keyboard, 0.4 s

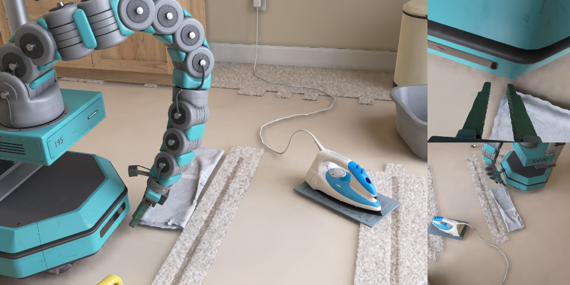R -274 858 1135, -56 83 5, 8 -1 100, 28. Camera 885, -3 48 88, 100 5 0

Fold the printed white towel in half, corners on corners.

> d48 r26 s4 k1 e7 l3 z5
